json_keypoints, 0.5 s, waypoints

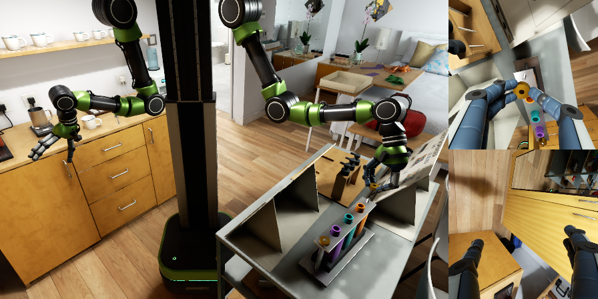R 302 -481 198, 45 -45 -77, 74 -29 61, 126, tips 0 -75 146, 12 74 147, -12 74 147. L 490 638 208, -4 -10 -99, 94 32 -7, 16, tips 0 17 144, 12 -17 146, -12 -16 146. Base. Camera 1130 156 744, -85 1 -53, 1 100 0
{"right": {"points": [247.8, -427.0, 290.2, 248.3, -459.8, 153.6, 356.1, -502.7, 242.3], "thumb": [0.0, -74.9, 145.6], "index": [11.5, 73.7, 146.7], "middle": [-11.5, 73.7, 146.7]}, "left": {"points": [495.2, 649.7, 327.5, 507.5, 643.9, 206.9, 473.2, 632.3, 209.4], "thumb": [0.0, 16.5, 144.1], "index": [11.5, -17.2, 145.9], "middle": [-11.5, -16.5, 146.0]}, "base": [0.0, 0.0, 0.000]}

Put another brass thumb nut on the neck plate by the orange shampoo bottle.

{"right": {"points": [247.3, -427.0, 290.4, 247.7, -459.6, 153.8, 355.6, -502.6, 242.4], "index": [11.5, 73.6, 146.8], "middle": [-11.5, 73.6, 146.8]}, "left": {"points": [497.1, 648.7, 326.3, 503.4, 640.6, 206.2, 482.6, 633.6, 207.6], "thumb": [0.0, 6.5, 141.1], "index": [11.5, -7.2, 142.0], "middle": [-11.5, -7.4, 142.9]}}
